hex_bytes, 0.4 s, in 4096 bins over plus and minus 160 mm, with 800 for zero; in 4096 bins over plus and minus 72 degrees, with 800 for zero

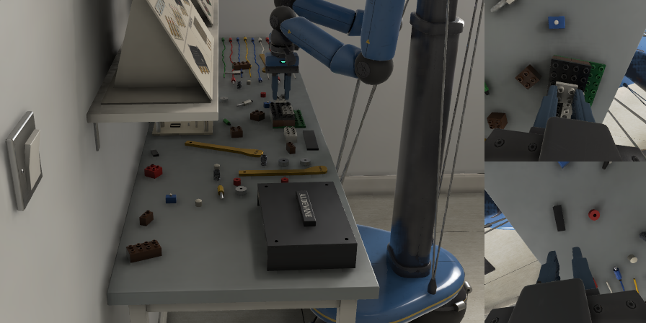R 133 641 2078, 0 100 0, -97 0 25, 22. L 110 652 1868, -1 100 0, 100 1 4, 24. Base. Camera 1505, 0 42 91, 100 1 0

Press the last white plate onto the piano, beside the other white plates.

800800800800800800C2F8788C58527F67FA7F2DB7800800800
